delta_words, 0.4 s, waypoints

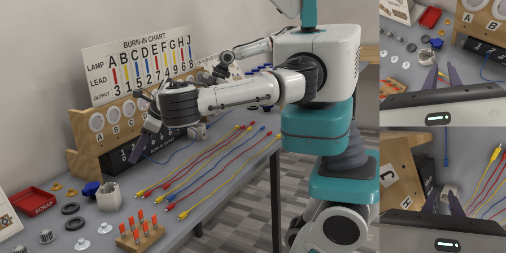R 4 509 1543, -49 85 -18, 70 26 -67, 36. L -233 478 1060, -57 82 7, 6 -4 100, 30. Base. Camera 1393, -4 35 94, 99 11 0

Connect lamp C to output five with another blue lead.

R right 23 down 48 away 59 tipnear 16 cw 17 tipright 4 L left 8 down 14 near 51 tipnear 3 ccw 10 B500500500
